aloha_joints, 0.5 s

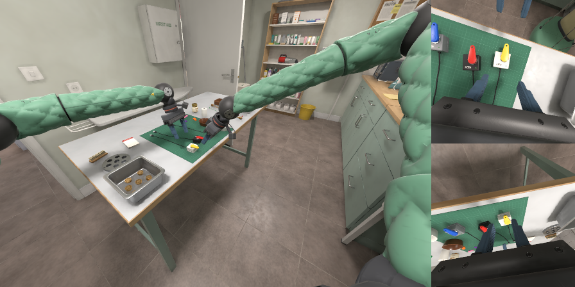R joints -47 138 41 122 95 -30 28, 723 -134 98, 35 39 -85, -71 71 3, 35. L joints 98 26 -96 86 -66 82 -77, 817 -20 95, -21 -23 -95, -71 71 -2, 62. Torso joints 543. Camera 150 -25 477, 79 -21 -57, -26 -97 0
[1.709, 0.450, -1.676, 1.509, -1.144, 1.433, -1.339, 0.56, -0.822, 2.410, 0.712, 2.132, 1.651, -0.529, 0.486, 0.32, 0.543]

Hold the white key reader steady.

[1.687, 0.430, -1.677, 1.499, -1.136, 1.407, -1.279, 0.56, -0.856, 2.441, 0.712, 2.118, 1.551, -0.459, 0.521, 0.32, 0.542]
